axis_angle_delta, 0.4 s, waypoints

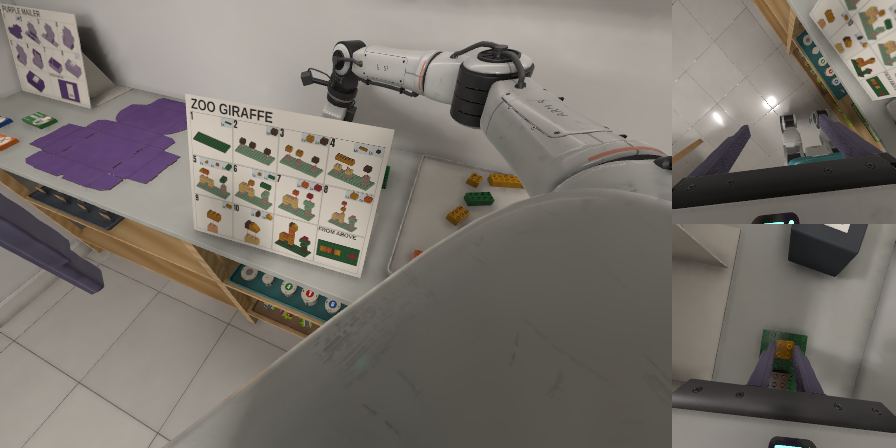R 638 -394 48, 19 15 -97, 61 -79 0, 30. L 346 139 294, 0 0 -100, 0 -100 0, 128. Base. Head -37 52. Camera 130 -45 500, 49 -37 -78, -60 -80 0

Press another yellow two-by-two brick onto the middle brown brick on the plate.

right position: -0.2 -0.1 0.1; rotation: -0.17 0.98 0.03 0.2; gripper: 4.2
left position: 0.0 0.0 0.0
base: 0.0 0.0 0.0
head: 0.1 0.0
